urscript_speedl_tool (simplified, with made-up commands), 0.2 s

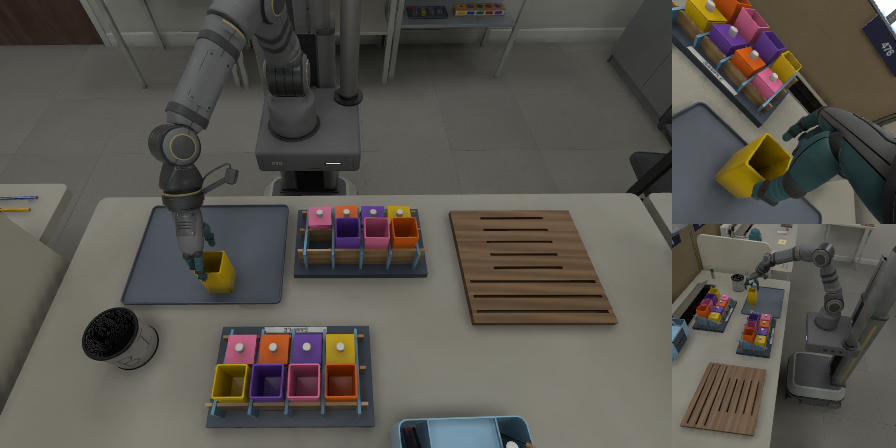R -245 584 308, 0 100 0, 1 0 -100, 41, tips 13 3 104, 12 76 105, 6 36 62. Base. Camera 694, -1 83 55, 100 1 0

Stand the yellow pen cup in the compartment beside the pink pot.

speedl(in_tool([0.000, 0.000, 0.064, 0.00, 0.00, 0.00]), a=5)
rq_move(126)
set_thumb([0.000, 0.000, 0.000])
set_index([0.000, 0.000, 0.000])
set_middle([0.000, 0.000, 0.000])
set_base([0.000, 0.000, 0.00])
